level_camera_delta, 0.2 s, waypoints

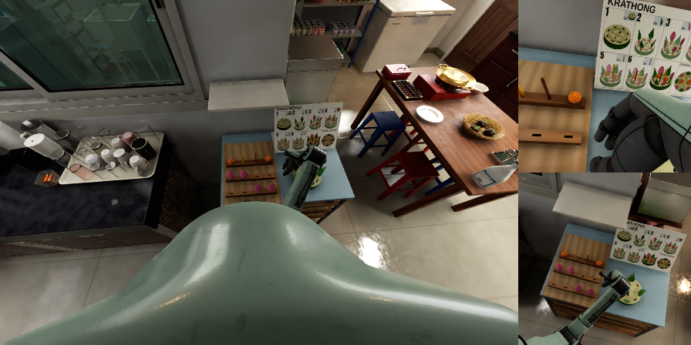R 142 784 470, -39 90 -18, 26 30 92, 21, tips 20 36 149, 31 77 150, 8 77 150, -14 48 80. Camera 952, 0 86 50, 100 0 0

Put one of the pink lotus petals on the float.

R475505493499483494501t500500500i500500500m500500500r500500500
